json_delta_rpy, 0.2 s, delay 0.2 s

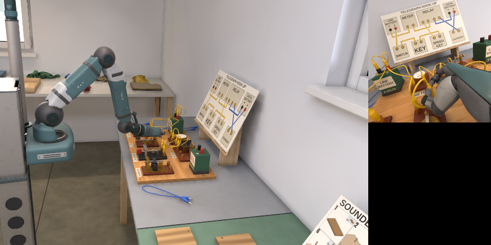R 606 146 83, 51 67 -54, 81 -59 4, 0, tips 19 36 105, 19 56 107, 6 45 63. Base. Camera 38 -1443 755, 39 86 -33, 92 -39 7

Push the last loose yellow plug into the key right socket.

{"arm": {"position": {"x": -0.5, "y": 0.1, "z": 5.3}}}
